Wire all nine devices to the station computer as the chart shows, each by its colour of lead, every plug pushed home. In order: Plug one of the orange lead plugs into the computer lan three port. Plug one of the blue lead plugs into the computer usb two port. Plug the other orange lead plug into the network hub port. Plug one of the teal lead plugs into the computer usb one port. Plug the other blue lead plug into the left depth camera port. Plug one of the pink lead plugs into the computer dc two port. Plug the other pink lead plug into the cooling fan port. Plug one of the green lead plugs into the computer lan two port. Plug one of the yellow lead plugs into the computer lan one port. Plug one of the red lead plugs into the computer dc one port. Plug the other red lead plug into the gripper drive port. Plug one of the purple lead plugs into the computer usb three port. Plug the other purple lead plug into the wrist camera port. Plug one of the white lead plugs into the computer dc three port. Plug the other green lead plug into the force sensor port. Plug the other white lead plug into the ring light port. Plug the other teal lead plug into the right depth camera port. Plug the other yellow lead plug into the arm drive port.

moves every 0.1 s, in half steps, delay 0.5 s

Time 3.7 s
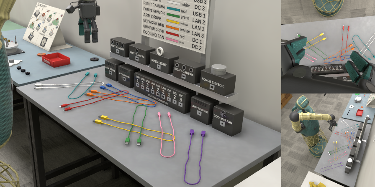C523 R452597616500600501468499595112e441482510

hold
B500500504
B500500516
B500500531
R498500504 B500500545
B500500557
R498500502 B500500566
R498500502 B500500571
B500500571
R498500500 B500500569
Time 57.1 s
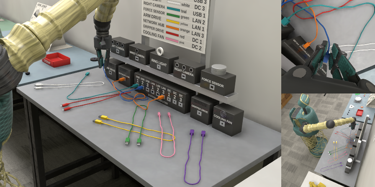C523 R458653704500600503403500523015e475538598

R510480515500532500500
R514492517500518500500
R509498511500508500500
hold
R500498500
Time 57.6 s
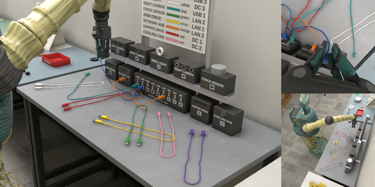C523 R457641707502600502427500568015e466529599

hold
hold
hold
R500500500
hold
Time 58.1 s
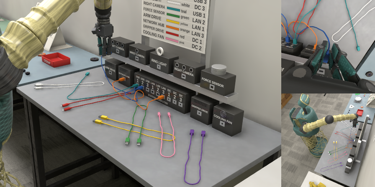C523 R459640710502600502436500577015e464528601

R502502500
hold
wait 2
R516498515
R533498527500502500500
R533500527
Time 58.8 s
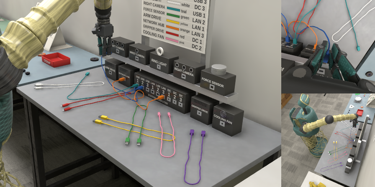C523 R460640710502600502436500576015e464529601

R524500520
R516498515
R511498511
R511500509
hold
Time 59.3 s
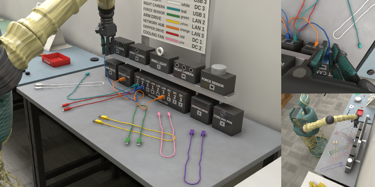C523 R464640714501600502436500577015e464531603

hold
R509500507
R511500509
R513500511
R511500509
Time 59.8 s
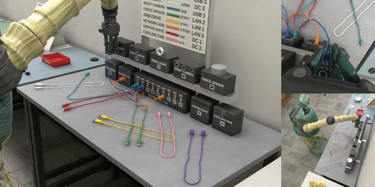C523 R467640716501600501436500577015e464535605

R511500509
hold
R513500509
hold
R509500507e506502497
R507500505
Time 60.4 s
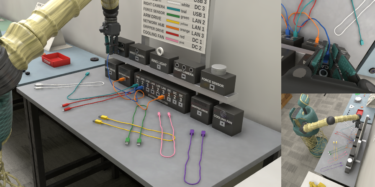C523 R468640717501600501436500577015e464536606

R504500504
hold
hold
R500500502500500500500
hold
hold
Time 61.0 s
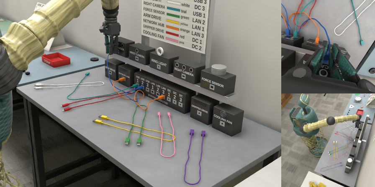C523 R468640717501600501436500577015e465536605

hold
R500500500500500500500
hold
hold
hold
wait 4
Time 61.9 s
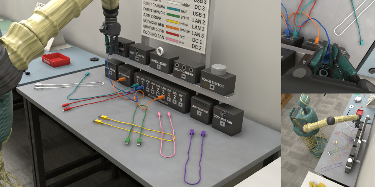C523 R468640717501600501436500577015e465536605

R500500500500500500511
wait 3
R498496498
R493480495502500498500
R484464485502498498500
R465466455502490498500
R454484424502480498500e513440444
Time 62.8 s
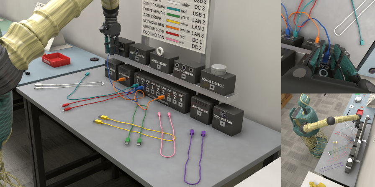C523 R468640717501600501436500577026e465536605

R485508407502474500500
R528528401500474500500
R559542404500474500500e563492429
R567544409500476500500e569504429
R569542409500478500500e565510429
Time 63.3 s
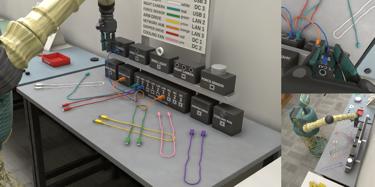C523 R464635713502600502433500575026e464528601

R569542411500478500500e561510430
R569542411500476500500e559514428
R570542413500476500500e557516426
R569542411500478498500e555520424
R567540411500478498500
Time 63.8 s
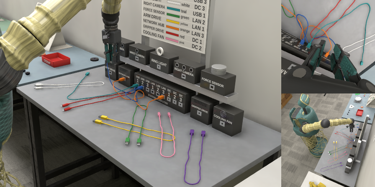C523 R473643685503600505417500555026e478522582

R568542413500478500500
R568544413502478500500e548530421
R567544411502478500500e546532417
R567542411502476500530e542532415
R567540411500476498500e538536416
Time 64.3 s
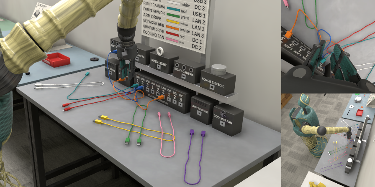C523 R491654660502600506407500536026e494525561

R568542415500478498500e536538416
R564540419500480500500e530538421
R557534428502482500500e523534427
R543526443502486500500e514526444
R526516463500490500500e509516465
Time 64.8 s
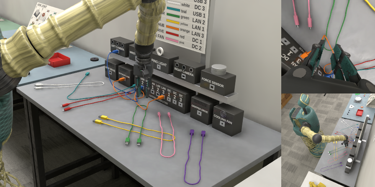C523 R510666636500600509401499514036e507533539

R512508483e505508485
Re502502498
R500500502500500498500
hold
R498498500500500500468
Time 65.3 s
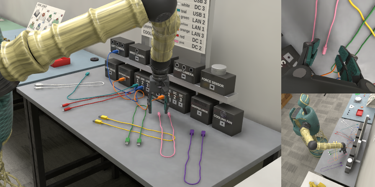C523 R525676617499599510400499498056e514543518

R500504500
R502514500
R502522500
R500522500
R500518500
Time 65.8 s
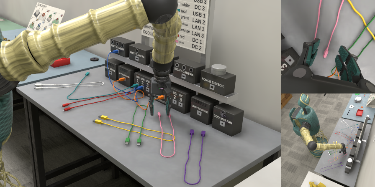C523 R526676616499600510400500496056e515544517

R500516500
R498512500
R498506500
hold
R498502500500500500476
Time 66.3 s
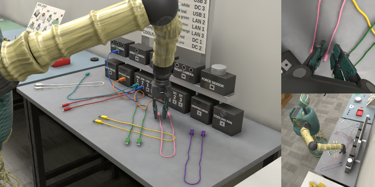C523 R526681615499600510400499496024e515546518

hold
hold
hold
hold
hold
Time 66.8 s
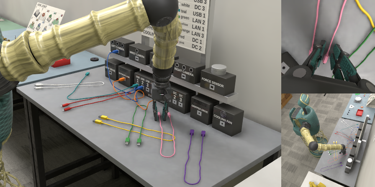C523 R526683615499600510400500496024e516547519

R498478504500512500500e496488496
R497454508500526500500e488472497
R495438513498538500500e480456504
R494436517498548500500e475448515
R496452519500554498500e476452523
R495474515500556500500
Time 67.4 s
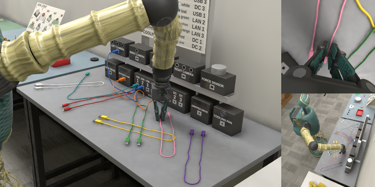C523 R526683615499600510400500497011e516547519

R495488513500556500500
R498494516500556500500
R500508518500550500500e483484552
R506522519500542500500e493502549
R512532517500526500500e500514540
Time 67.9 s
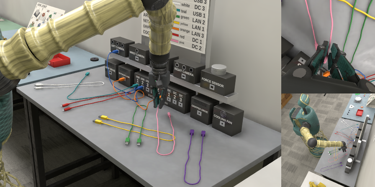C523 R525669619504600509408500538011e510536521

R511532513500512500500e505518528
R505518506
R500504502
hold
hold
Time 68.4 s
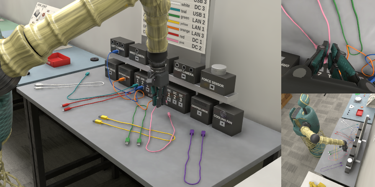C523 R526671624507600506434500575011e506530533

hold
hold
R498498500
R498496500
hold
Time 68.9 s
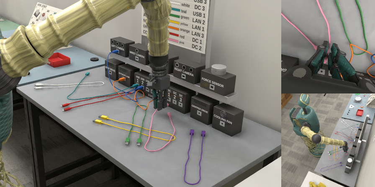C523 R527675625507600506436500577011e506532537

hold
hold
R516500517
R529500531
R529500529
R522502520
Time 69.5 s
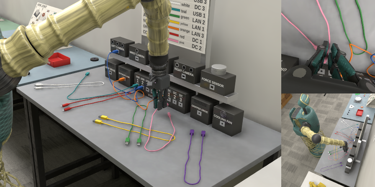C523 R527674625507600506436500577011e506532537

R516498515
R513498511e506512501
R507500507
hold
hold
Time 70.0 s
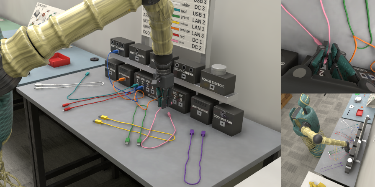C523 R532675630507600506436500577011e507535540

R505500506
R509500507
R509500509
R511500509
R511500509
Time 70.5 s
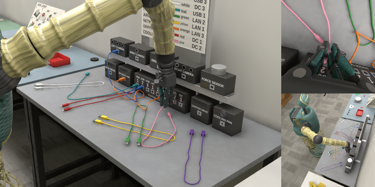C523 R534674631507600506436500577011e508537541

R511500509
R507500507
hold
R502500504
R500500502
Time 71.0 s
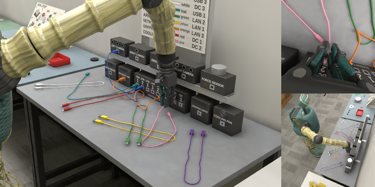C523 R535674632506600505436500577011e508538541

R498500500
hold
hold
R500498502500498500511
hold
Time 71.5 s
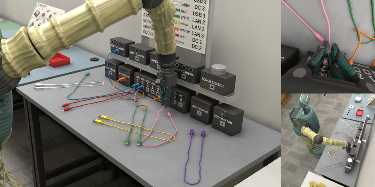C523 R536675632506600505436500577011e508538541

R498500500500500500500
R498500498
R493488495
R484470485
R472462477500486500500e494472460
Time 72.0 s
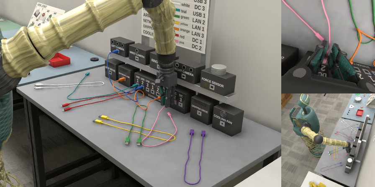C523 R536674633507600506436500577021e508538541

R458466466500466500500e500480444
R460480462500452500500e506492439
R470492465500446500500e512506442
R487504471498446500500e519522448
R508510475498446500500
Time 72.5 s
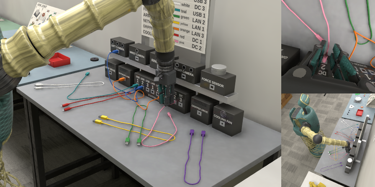C523 R534672631507600506436500577022e507535540

R524520477500446502534
R536528480500444502500
R542528482500448500500
R541526486500454500500e521550474
R533520491500462500500e516540478
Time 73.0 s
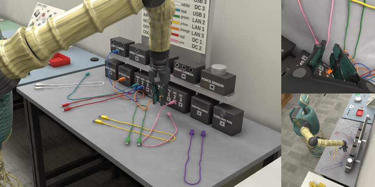C523 R526667622505600509410500544022e509534525

R523516490500472500500e511528487
R512508495500484498500e505514493
Re502504496
hold
hold
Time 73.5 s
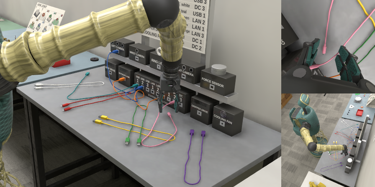C523 R536674616499600509400499492056e516547515

hold
R500508500500500500468
R498514500
R498522500
R498524500
R500522500
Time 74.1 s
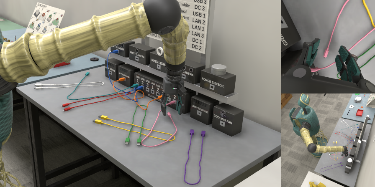C523 R539676615499600509402500482056e517551513

R500516502
R498510502
R498506500
hold
R500502500500500500490
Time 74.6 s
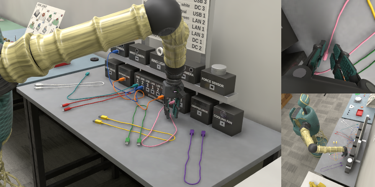C523 R539681615498600509402500482024e518552515

R500502500500500500476
hold
hold
hold
R498500500
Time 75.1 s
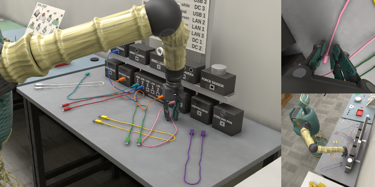C523 R539683616499600509402500482024e518553516

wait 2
R503480494500510500500
R509456485500524500500
R521438468502538500500e487466453
R531436449500548500500e486468439
R545452429500552502500
R554472418498552500500
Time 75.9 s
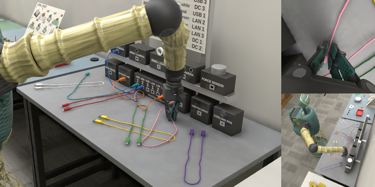C523 R539683615499600509401500483011e518553516

R559488412498554500500e490490437
R561492407498554500500e492500437
R563496405500554500500e490500439
R563498409500552500500e489500449
R559510424498546500500e495506466
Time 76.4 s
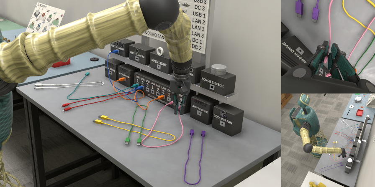C523 R547669602502599510403500523011e515545503

R553524442498538498500e503512486
R537532472498522498500
R522530496498508498500
R507518505
hold
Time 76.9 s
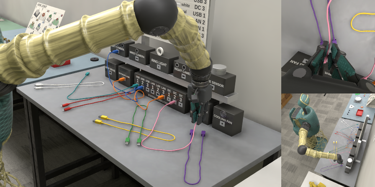C523 R564668577505600508426499567011e512544486

R498496500502500500500
hold
hold
R516500517
R531498531
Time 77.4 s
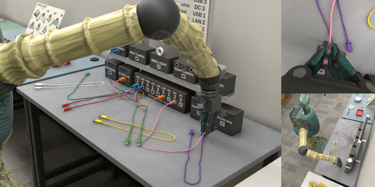C523 R572675572507600505436500577011e513547487

R529500531
R522500522
R516498515e505510514
R511496511e505510508
R507498507
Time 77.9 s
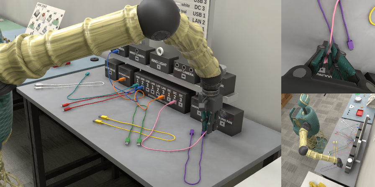C523 R574675574507600506436499577011e514548488

hold
hold
hold
R505498506
R507498507
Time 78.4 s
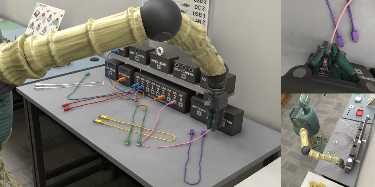C523 R579675578507600506436500577011e516550494

R509498509
R509498509
R509500511
R509500509
hold
hold
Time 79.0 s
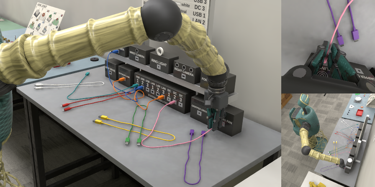C523 R579675579506600506436500577011e516551495

R502498504
R500498502
R498498502
R498498502
hold
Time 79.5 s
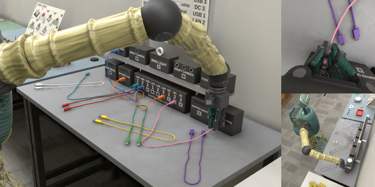C523 R580675579506600506436500577011e516551496

hold
R498498502500500500511
hold
hold
hold
R493488495
